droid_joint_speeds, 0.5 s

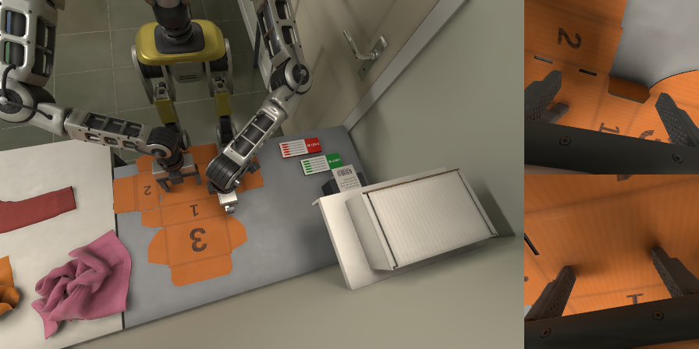R joints 58 25 -89 94 48 -75 71, 440 -69 16, 22 1 -98, -5 100 0, 90. L joints 63 12 -74 64 65 -89 -38, 504 59 63, -6 0 -100, 100 5 -6, 110. Torso joints 451. Base. Camera 699 50 757, -31 18 -93, 22 97 11

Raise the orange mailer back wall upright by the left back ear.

[0.00, 0.00, 0.00, 0.00, 0.00, 0.00, 0.00, 0.18, -0.03, 0.10, -0.04, 0.27, 0.07, -0.06, 0.16, 0.00, -0.003, 0.000, 0.000, 0.000]
